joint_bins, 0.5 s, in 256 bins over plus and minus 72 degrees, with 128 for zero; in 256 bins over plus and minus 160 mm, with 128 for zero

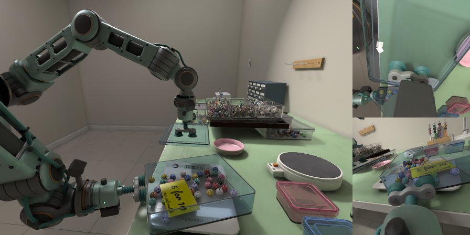R joints 112 -12 27 108 11 85 -10, 600 25 35, 94 35 0, 35 -94 -1, 0. L joints 124 3 11 67 20 -56 75, 675 242 76, 0 0 -100, 100 -4 0, 0. Torso joints 504. Camera 712 -272 281, -13 96 -26, 99 12 -2

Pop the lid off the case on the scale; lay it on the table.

128 128 128 128 128 128 128 0 118 129 129 127 127 136 130 0 128
